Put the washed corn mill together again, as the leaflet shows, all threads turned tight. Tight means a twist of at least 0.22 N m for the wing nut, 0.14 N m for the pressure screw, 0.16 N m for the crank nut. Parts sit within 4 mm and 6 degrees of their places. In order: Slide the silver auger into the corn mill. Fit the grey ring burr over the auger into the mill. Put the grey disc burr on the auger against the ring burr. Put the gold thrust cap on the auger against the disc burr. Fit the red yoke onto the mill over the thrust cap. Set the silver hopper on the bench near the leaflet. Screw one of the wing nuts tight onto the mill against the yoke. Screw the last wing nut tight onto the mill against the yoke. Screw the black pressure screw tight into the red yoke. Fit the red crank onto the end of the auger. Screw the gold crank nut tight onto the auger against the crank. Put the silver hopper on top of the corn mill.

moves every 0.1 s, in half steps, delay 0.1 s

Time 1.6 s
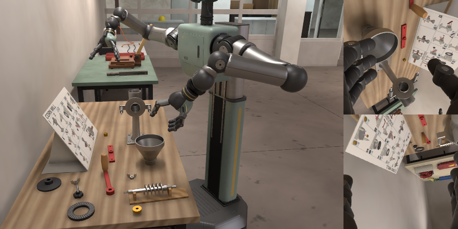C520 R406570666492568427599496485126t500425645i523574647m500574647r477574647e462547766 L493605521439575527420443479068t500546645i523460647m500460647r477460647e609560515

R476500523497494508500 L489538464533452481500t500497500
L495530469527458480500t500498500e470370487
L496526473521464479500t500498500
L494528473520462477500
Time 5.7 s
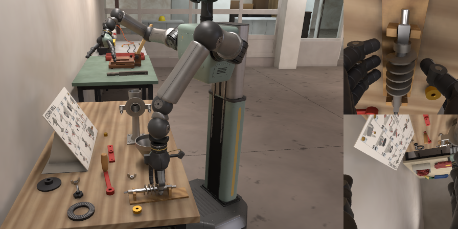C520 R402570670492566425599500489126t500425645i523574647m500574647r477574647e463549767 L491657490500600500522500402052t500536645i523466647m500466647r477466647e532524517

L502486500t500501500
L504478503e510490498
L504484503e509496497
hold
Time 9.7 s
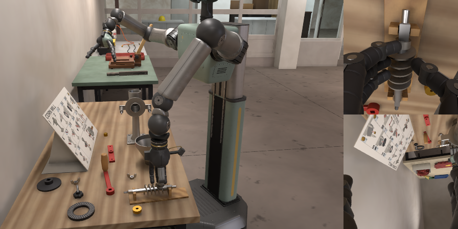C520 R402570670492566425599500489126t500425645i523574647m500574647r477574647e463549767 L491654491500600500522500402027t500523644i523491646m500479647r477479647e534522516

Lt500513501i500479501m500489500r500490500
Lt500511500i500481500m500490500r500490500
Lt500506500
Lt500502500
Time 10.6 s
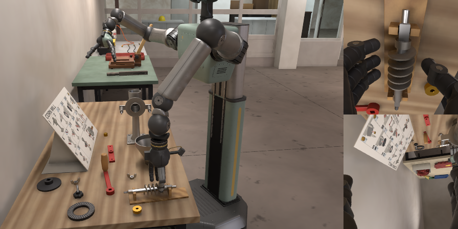C520 R402570670492566425599500489126t500425645i523574647m500574647r477574647e463549767 L491654491500600500522500402054t500537645i523466647m500465647r477465647e534522516

L502472500t500504500i500495500m500496500r500496500e519496493
L502464500i500496500e526492492
L502456500e527486494
L502454500e525486496
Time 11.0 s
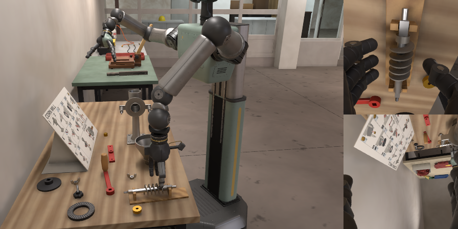C520 R402570670492566425599500489126t500425645i523574647m500574647r477574647e463549767 L491648491500600500522500402059t500539645i523462647m500462647r477462647e539520515

L502462500e516488499
L502472500
hold
hold
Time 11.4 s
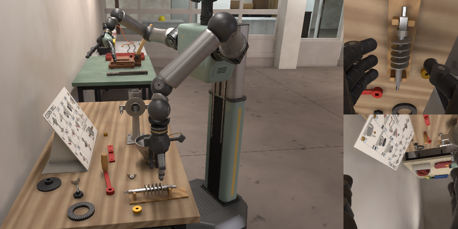C520 R402570670492566425599500489126t500425645i523574647m500574647r477574647e463549767 L491640491500600500522500402061t500540645i523462647m500462647r477462647e544516514

hold
L502498500
L502496500
L502486498
L502478498
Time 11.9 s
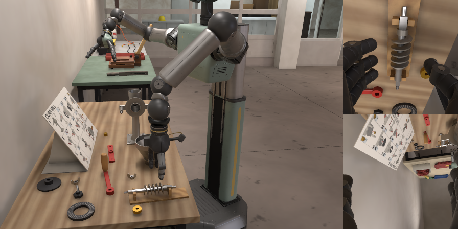C520 R402570670492566425599500489126t500425645i523574647m500574647r477574647e463549767 L491640491500600500522500402061t500540645i523462647m500462647r477462647e544516514

L502478500
L502486502
L502508500
L502528500500502500500
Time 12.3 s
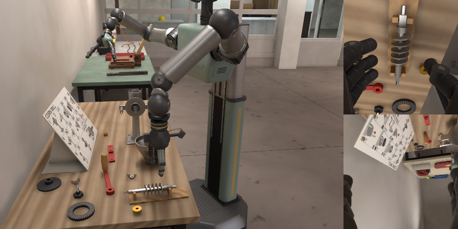C520 R402570670492566425599500489126t500425645i523574647m500574647r477574647e463549767 L491636491500600500522500402061t500540645i523462647m500462647r477462647e545514515

L502534500
L500526500
L502514500
hold
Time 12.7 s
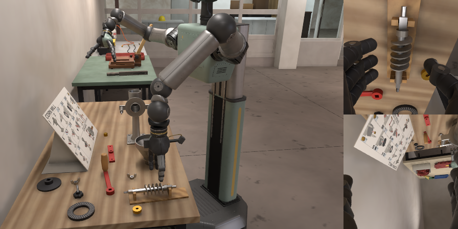C520 R402570670492566425599500489126t500425645i523574647m500574647r477574647e463549767 L491643491500600500521500402061t500540645i523462647m500462647r477462647e543518514

hold
L502508500t500498500i500502500m500502500r500502500
L502518500i500501500m500501500r500501500
L500532498t500489498i500506499m500506499r500506499
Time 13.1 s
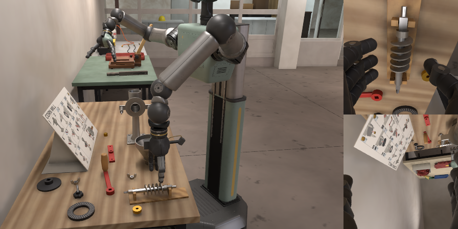C520 R402570670492566425599500489126t500425645i523574647m500574647r477574647e463549767 L491644491500600500521500402061t500540645i523462647m500462647r477462647e542518514

L500542498t500497500i500503500m500502500r500503500
L502548500t500493499i500504500m500504500r500504500
L502546500t500502500i500499500m500499500r500499500e455516513
L504534501t500502500i500499500r500499500e446498524
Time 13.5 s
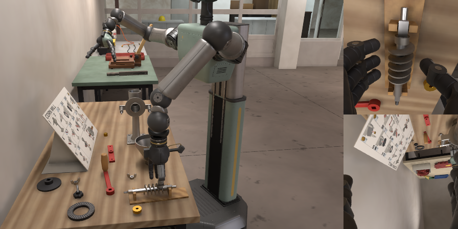C520 R402570670492566425599500489126t500425645i523574647m500574647r477574647e463549767 L490653490500600500521500402052t500535645i523466647m500465647r477466647e539524513

Li500499500m500499500r500499500e463494518
hold
L502498500
hold
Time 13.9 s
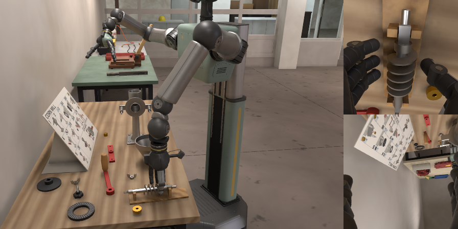C520 R402570670492566425599500489126t500425645i523574647m500574647r477574647e463549767 L491657491500600500521500402053t500536645i523465647m500465647r477465647e532523517

L502500498
L502498498
L502488500
L502478500e513494496
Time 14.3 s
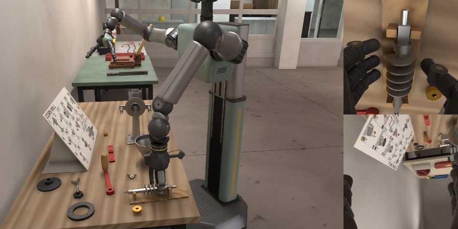C520 R402570670492566425599500489126t500425645i523574647m500574647r477574647e463549767 L491657490500600500521500402054t500536645i523465647m500465647r477465647e532523517

L502482500e511496496
hold
hold
Lt500497500i500503500m500504500r500504500
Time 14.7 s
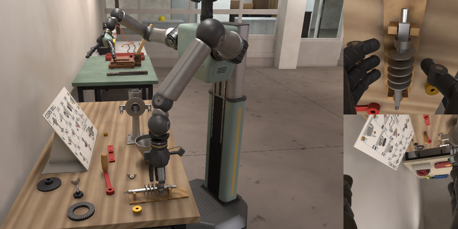C520 R402570670491566425599500489126t500425645i523574647m500574647r477574647e463549767 L491654490500600500521500402054t500536645i523465647m500465647r477465647e534522516

Lt500495500i500505500m500505500r500505500
Lm500505500r500505500
Lt500495500i500505500m500505500r500505500
Lt500495500i500505500m500505500r500505500
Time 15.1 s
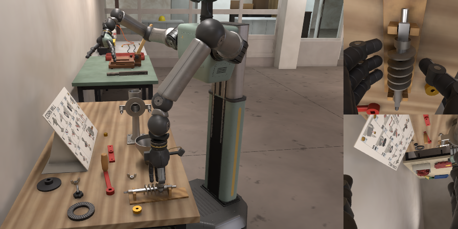C520 R402570670492566425599500489126t500425645i523574647m500574647r477574647e463549767 L491655490500600500521500402047t500533645i523469647m500469647r477469647e534522516

Lt500495500i500505500m500505500r500505500
Lt500495500i500505500m500505500r500505500
Lt500495500i500505500m500505500r500505500
Lt500495500i500505500m500505500r500505500
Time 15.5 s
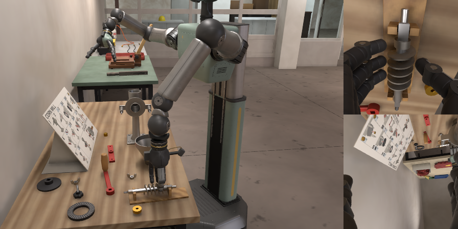C520 R402570670492566425599500489126t500425645i523574647m500574647r477574647e463549767 L491654490500600500521500402036t500528645i523474647m500474647r477474647e534522516

Lt500495500i500505500m500505500r500505500
Lt500495500i500505500m500505500r500505500
Lt500495500i500505500m500505500r500505500
Lt500501500i500505500m500501500r500501500
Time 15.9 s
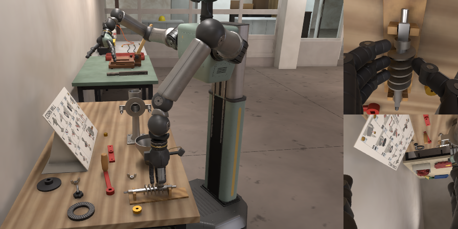C520 R402570670492566425599500489126t500425645i523574647m500574647r477574647e463549767 L491654490500600500521500402026t500523645i523480647m500479647r477479647e534522516

Lt500501500i500505500
Li500505500r500500499
Li500505500
Li500505500
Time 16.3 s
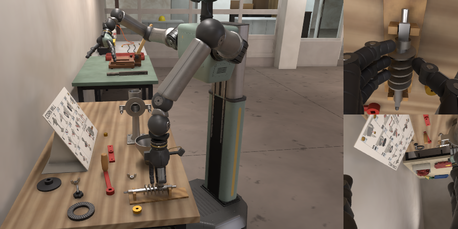C520 R402570670492566425599500489126t500425645i523574647m500574647r477574647e463549767 L491654490500600500521500402026t500524645i523485647m500480647r477480647e534522516

Li500505500
Li500505500
Li500506500
Li500506500
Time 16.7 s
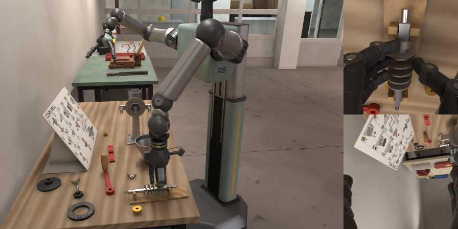C520 R402570670492566425599500489126t500425645i523574647m500574647r477574647e463549767 L491654490500600500521500402027t500524645i523490647m500479647r477480646e534522516

Lt500494498i500502498m500504498r500502499
Li500502498m500504499
Lt500493498m500504499r500503500
Lt500495499i500502499
hold
Lm500504499r500503499
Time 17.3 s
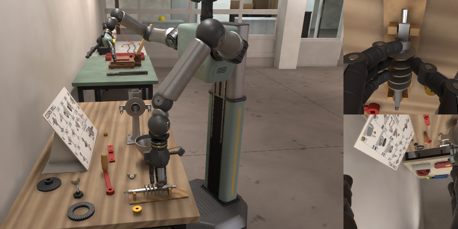C520 R402570670492566425599500489126t500425645i523574647m500574647r477574647e463549767 L491654490500600500521500402023t500521644i523493646m500481647r477481646e534522516

L502492500
L502476500e517494495
L502460498t500496499i500501500e528490492
L502450500t500496499i500502500m500502500r500501500e531486493
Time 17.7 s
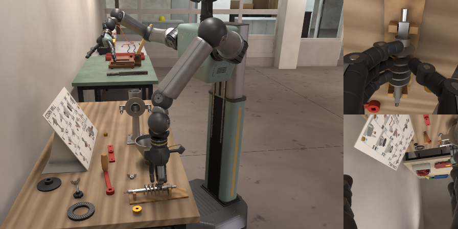C520 R402570670492566425599500489126t500425645i523574647m500574647r477574647e463549767 L491651490500600500521500402017t500518644i523494646m500484646r477483646e536521516

L504446503502500502500t500501501i500499501m500499501r500499501e535478495
L503444505501502508500t500499501i500501501m500502501r500502501
L505446509499506520500t500498502m500503501r500503501
L508452513497510534500t500497501m500505500r500504500
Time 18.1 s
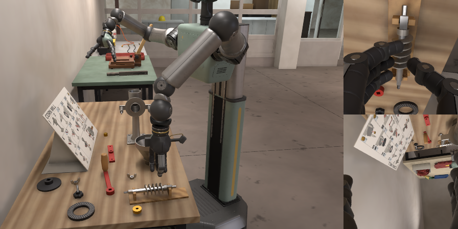C520 R402570670492566425599500489126t500425645i523574647m500574647r477574647e463549767 L491640491495600500520501402015t500517644i523494647m500485647r477484646e545516514

L511458520495516548500t500496500i500501500m500505500r500505500
L509472520496514538500t500495500m500505500r500505500
L504488511497506518500t500495500m500505500r500505500
Lt500495500m500505500r500505500
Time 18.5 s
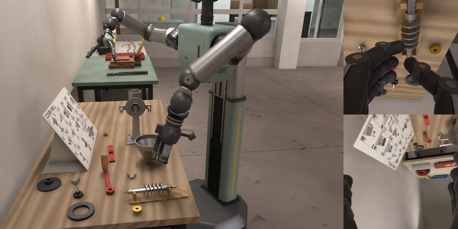C520 R403569670491566425599501489126t500425645i523574647m500574647r477574647e463549767 L492632495468595499511502401005t500513645i523496647m500490647r477489647e570514511

Lt500495500m500505500r500505500
Lt500495500r500505500
Lt500489494i500506497m500507497r500506497
Lt500477486i500513494m500514493r500512494
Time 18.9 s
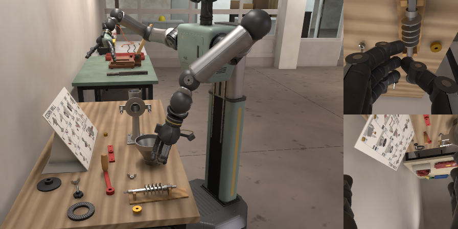C520 R401570670492566425599500489126t500425645i523574647m500574647r477574647e463549767 L491632495468595498511502401000t500508645i523496647m500494647r477494647e571514511

Lt500483491i500509496m500511495r500508496
L503496494t500492497i500501500m500508497r500501500
L508492487498498500500t500501500i500494503m500505498r500494503
L513488480498494502500t500503500i500493503m500505498r500493503
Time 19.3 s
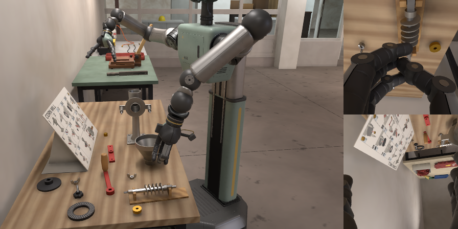C520 R402570670492566425599500489126t500425645i523574647m500574647r477574647e463549767 L491632494468595498511502401000t500504643i523504643m500491648r477501643e571514511

L520486473498492502500t500502500i500495502m500504498r500495502
L526482464496492501500
L529478458496490501500
L534474453496486501500m500503499
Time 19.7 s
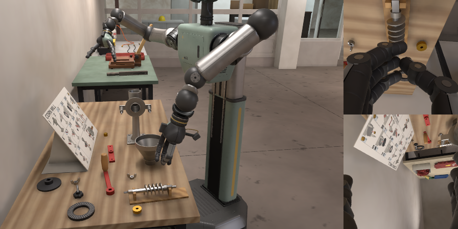C520 R402570670492566425599500489126t500425645i523574647m500574647r477574647e463549767 L496629487467594494516499401000t500507644i523498646m500493647r477496646e576514512

L540474452495486503500
L544474450495486503500
L550476451497484504500
L550480453497482504500e550518506
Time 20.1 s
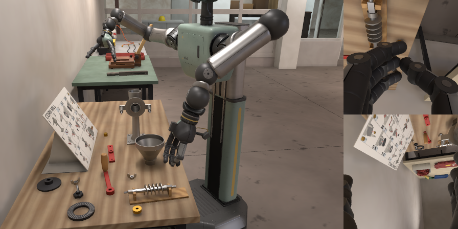C520 R402570670492566425599500489126t500425645i523574647m500574647r477574647e463549767 L504623476466593488527497404000t500507644i523498646m500493647r477496646e585514513

L551484457499482504500e550522506
L551488461501484504500m500504499e548528505
L549492469503484505500e546532505
L546500477505484505500t500498500e542538504
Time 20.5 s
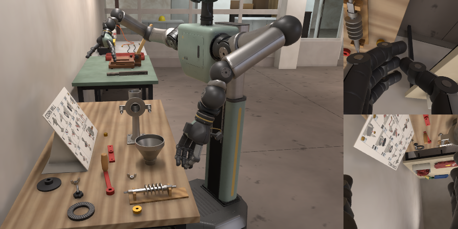C520 R402570670492566425599500489126t500425645i523574647m500574647r477574647e463549767 L515620467465592484539499408000t500507644i523498646m500493647r477496646e597519514

L539504484507486505500e538540504
L532512491507488505500e530548501
L521516497509490505500t500498499e526552500
L512520504511492506500e517558497
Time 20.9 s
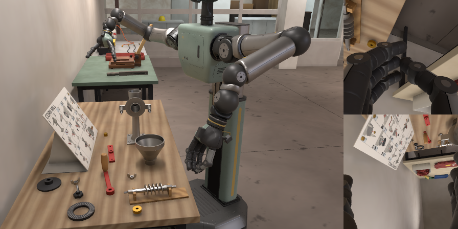C520 R402570670492566425599500489126t500425645i523574647m500574647r477574647e463549767 L522622463463592486548506412000t500507644i523498646m500493647r477496646e606528515

L502520510511496506500e509560495
L491520517511498506500e507560495
L480522523513500506500e497554493
L472518526513502506500e485550492
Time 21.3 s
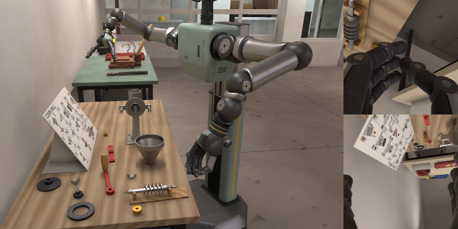C520 R402570670492566425599500489126t500425645i523574647m500574647r477574647e463548767 L521627466459591493550516415000t500507644i523498646m500493647r477496646e609540514

L465518527512504504500e483554491
L457510528509508505500e478548486
L455508531509510505500e470542485
L453500529510510504500e465536489
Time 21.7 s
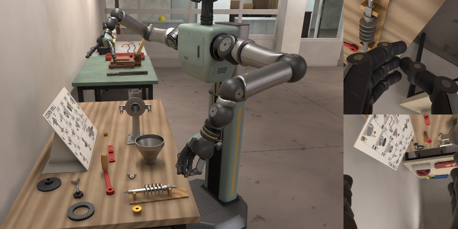C520 R402570670492566425599500489126t500425645i523574647m500574647r477574647e463549767 L512631472455589503545525415000t500507644i523498646m500493647r477496646e605550513

L455500529508510501500e465530491
L453496529506510503500e463524488
L455492527506510503500e465520491
L460490526504510503500e463518488
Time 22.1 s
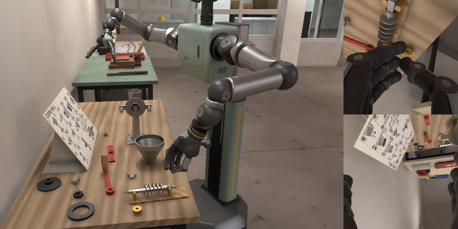C520 R402570670492566425599500489126t500425645i523574647m500574647r477574647e463549767 L501631479454588511538531413000t500507644i523498646m500493647r477496646e598556510

L464488523502510500500e465512491
L467488519502510500500e467508493
L471488516502508500500e471502493
L477490515502506500500
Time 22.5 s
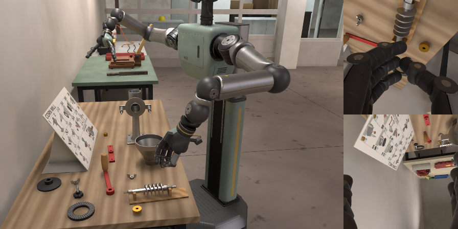C520 R402570670491566425599500489126t500425645i523574647m500574647r477574647e463549767 L493628483455588516531533411000t500507644i523498646m500493647r477496646e591559508

L484490512500506500500
L488492510
L495494505500502500500
hold
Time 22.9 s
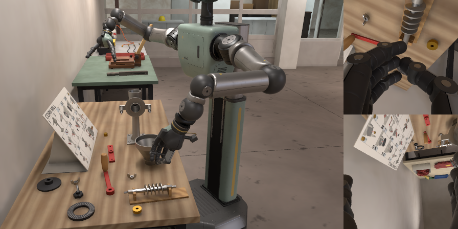C520 R402570670492566425599500489126t500425645i523574647m500574647r477574647e463549767 L490627485455588518528533410000t500507644i523498646m500493647r477496646e587559507

hold
L499504504498500500500
L499510506496502497500t500505501i500493502m500497500r500494502
L499514508493502493500t500519502i500479503m500482501r500479503
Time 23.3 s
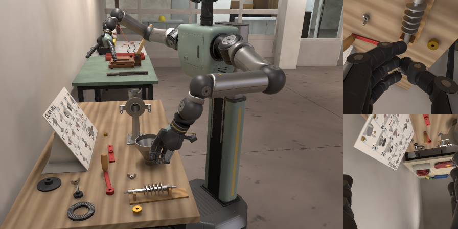C520 R402570670492566425599500489126t500425645i523574647m500574647r477574647e463549767 L489627486456588518528532410000t500507644i523498646m500493647r477496646e587559507

L499516508492504489500t500529501i500466501m500476500r500473501
L496514512490504486500t500529500i500473500m500472499r500472500
L496514514490504484500i500480498r500481498e468500495
L500514514491506482500i500490499r500489499e466492495
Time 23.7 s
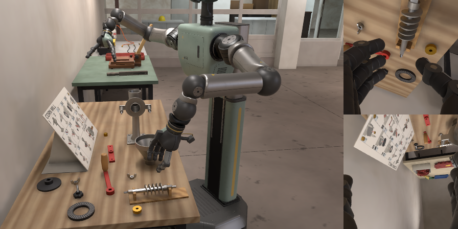C520 R402570670492566425599500489126t500425645i523574647m500574647r477574647e463549767 L489631488464592513528524407046t500533646i523468648m500469648r477469648e583561507

L502510512491506482500e464490494
L504512511491506482500e464488494
L505514507491504482500e460490494
L503514505493504481500e458490497
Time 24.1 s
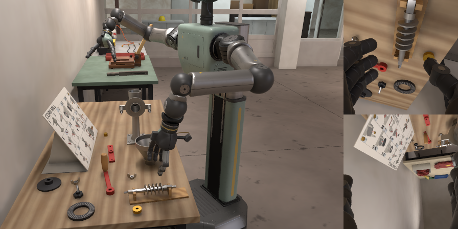C520 R402570670492566425599500489126t500425645i523574647m500574647r477574647e463549767 L489634490477597508526514404061t500540645i523462647m500461647r477462647e576558506

L501514504493506481500e450488496
L499514504493506481500e450486498
L502514502493504483500e455492501
L502512502494504485500e457490501
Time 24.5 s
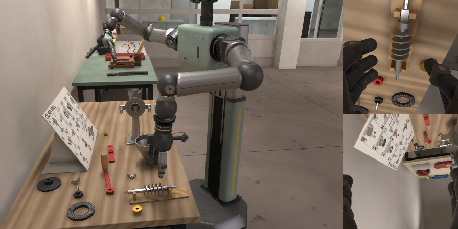C520 R402570670492566425599500489126t500425645i523574647m500574647r477574647e463549767 L489638490491600503523505403061t500540645i523462647m500461647r477461647e567556505

L502516502496504487500e463490502
L500520500497502491500e469494501
L500526500e478496501
L502528500e486498500
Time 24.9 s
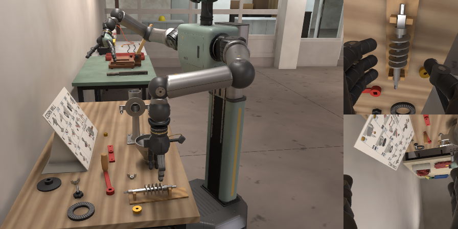C520 R402570670492566425599500489126t500425645i523574647m500574647r477574647e463549767 L490642490499600500522500402061t500540645i523461647m500461647r477461647e560554506

L504526503e494502501
L504516503e492504499
L502504500
hold
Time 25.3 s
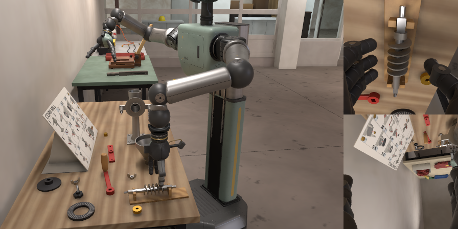C520 R402570670492566425599500489126t500425645i523574647m500574647r477574647e463549767 L490647490499600500522500402061t500540645i523461647m500461647r477461647e559554506

hold
L502508502500502500500t500498500i500502500m500502500r500502500
L501522504i500501500m500501500r500501500e491502503
L501536504t500489498i500506499m500506499r500506499e486502502
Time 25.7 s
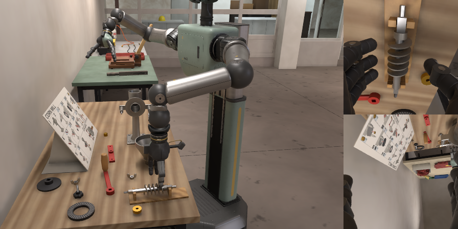C520 R402570670492566425599500489126t500425645i523574647m500574647r477574647e463549767 L490648491499600500521500402060t500540645i523462647m500462647r477462647e559554506

R502500500 L502546502t500497500i500503500m500503500r500503500
L502544502t500493499i500504500m500504500r500504500
L502536502500502500500t500502500i500500501m500500501r500500501
L502522500t500502500i500499500
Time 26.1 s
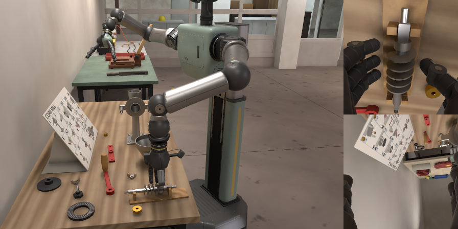C520 R402570670492566425599500489126t500425645i523574647m500574647r477574647e463549767 L489657491500600500521500402051t500534644i523466647m500466647r477466646e556556506

L502512500t500503501i500499500m500499500r500499500
hold
L502500500
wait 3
L502500500t500498500i500502500m500502500r500502500
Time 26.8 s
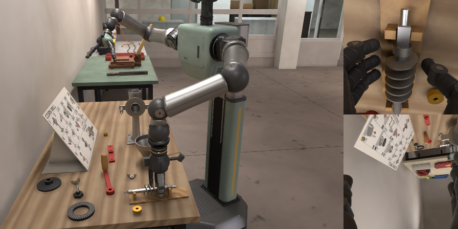C520 R402570670492566425599500489126t500425645i523574647m500574647r477574647e463549767 L490660491500600500520500402054t500537645i523465647m500465647r477465647e555558507

Lt500495500i500505500m500505500r500505500
Lt500495500
Lt500495500i500505500m500505500r500505500
Lt500495500i500505500m500505500r500505500
Lt500495500i500505500m500505500r500505500
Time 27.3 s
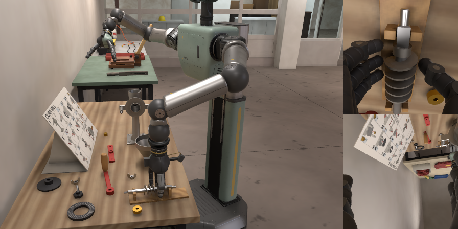C520 R402570670492566425599500489126t500425645i523574647m500574647r477574647e463549767 L490660491500600500520500402045t500532645i523470647m500470647r477470647e555558507

Lt500494500i500505500m500505500r500505500
Lt500494500i500505500m500505500r500505500
Lt500499500i500505500m500501500r500501500
Li500505500
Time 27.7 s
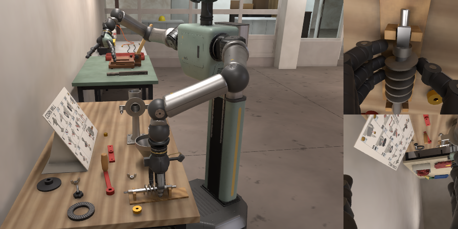C520 R402570670492566425599500489126t500425645i523574647m500574647r477574647e463549767 L490660491500600500520500402036t500528646i523476647m500474647r477474647e555558507

Li500505500
Li500506500
Lt500492498i500503499m500505499r500504499
Lt500478493i500509497m500512497r500511497
Lt500473489i500512495m500514496r500514496
